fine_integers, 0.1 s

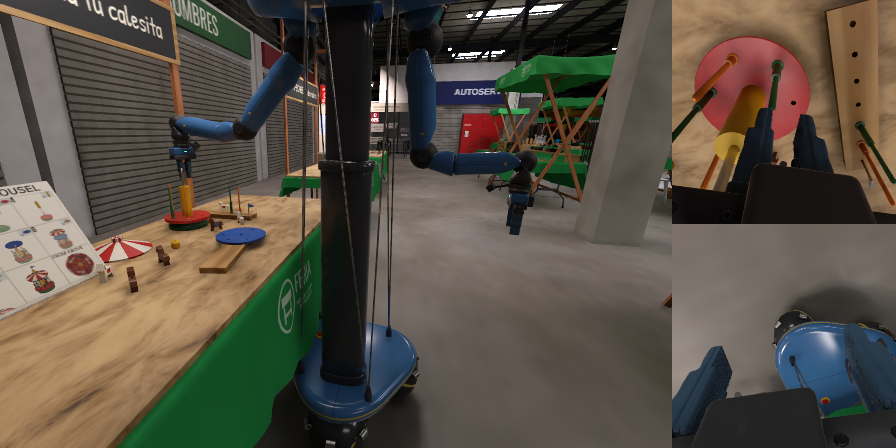R 42 -562 856, 0 0 -100, -98 18 0, 94. L 115 774 978, 0 0 -100, 91 -41 0, 20. Base. Camera -1096 -176 1168, 94 20 -28, 21 -98 1
4171,-56233,85640,20114,-24085,23,9400,11479,77397,97800,-26320,-17122,1,2022,0,0,0

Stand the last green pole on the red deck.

4197,-56232,85611,20115,-24085,14,9400,14153,74493,97887,-26388,-17173,101,3022,18,4,-1
